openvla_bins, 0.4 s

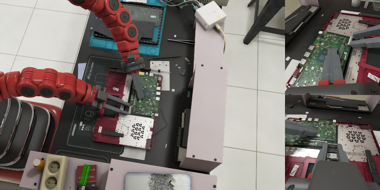R -63 50 1090, 82 34 47, -16 91 -38, 22. L -8 1 1111, 24 95 22, -96 26 -11, 0. Camera 1047, -1 -39 -92

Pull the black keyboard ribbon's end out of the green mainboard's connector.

125 127 127 128 128 128 107 128 128 128 128 128 128 0
